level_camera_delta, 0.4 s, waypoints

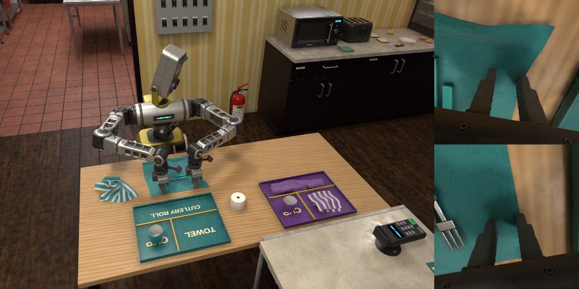R -219 1164 1217, 0 100 0, 30 0 -96, 25. L -64 1164 1269, 0 100 1, 29 1 -96, 27. Base. Camera 1178, 2 58 81, 100 -4 0

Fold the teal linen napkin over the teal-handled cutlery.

R500502500500500500502 L500503500
